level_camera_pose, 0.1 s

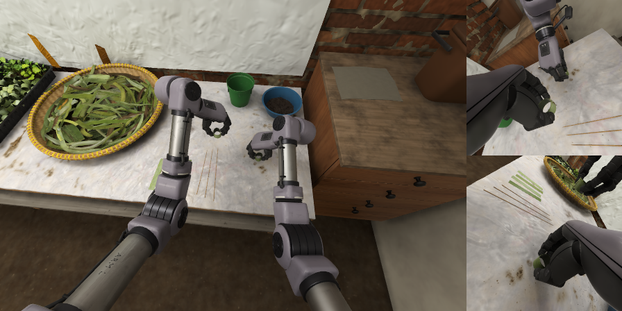R 100 664 374, 0 100 0, -94 0 33, 24, tips 15 26 124, 22 64 125, 5 66 125, -11 41 62, -27 38 56. L -57 550 410, 0 100 0, -97 0 -23, 23, tips 15 -27 124, 22 -65 125, 5 -65 125, -12 -41 59, -27 -38 54. Base. Head 11 60. Camera 711, 0 87 50, 100 0 0
R525666344500600500406500533024t500500500i500500500m500500500r500500500l500500500 L486638353500600500403500477023t500500500i500500500m500500500r500500500l500500500 B500500500 E500500

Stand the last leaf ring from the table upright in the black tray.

R529655343500600500408500539009t500503500i500497500m500499499r500500499l500501499 L486638353500600500403500477009t501495499i500503499m500502499
